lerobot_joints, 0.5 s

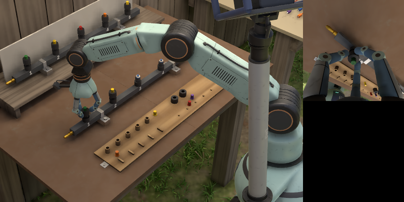R joints -26 48 59 -4 65 105, 566 281 893, 0 1 -100, 21 -98 -1, 28, tips 0 -22 146, 21 -1 145, -12 20 145. Torso joints 236. Base. Camera -495 1148 2109, 49 -57 -65, -75 -66 2
{"j1.pos": -25.7, "j2.pos": 47.6, "j3.pos": 58.8, "j4.pos": -4.2, "j5.pos": 64.9, "j6.pos": 104.9, "grip.pos": 20, "thumb_x.pos": 0.0, "thumb_y.pos": -21.9, "thumb_z.pos": 146.2, "index_x.pos": 20.9, "index_y.pos": -0.6, "index_z.pos": 144.9, "middle_x.pos": -11.8, "middle_y.pos": 20.5, "middle_z.pos": 145.2, "t1.pos": 236.0, "forward.pos": 0.0, "left.pos": 0.0, "turn_left.pos": 0.0}

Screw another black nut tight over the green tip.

{"j1.pos": -25.8, "j2.pos": 47.0, "j3.pos": 58.5, "j4.pos": -4.2, "j5.pos": 65.8, "j6.pos": 104.9, "grip.pos": 22, "thumb_x.pos": 0.0, "thumb_y.pos": -22.4, "thumb_z.pos": 145.5, "index_x.pos": 21.5, "index_y.pos": 2.3, "index_z.pos": 144.4, "middle_x.pos": -14.2, "middle_y.pos": 20.9, "middle_z.pos": 145.2, "t1.pos": 236.0, "forward.pos": -0.1, "left.pos": 0.1, "turn_left.pos": 0.0}
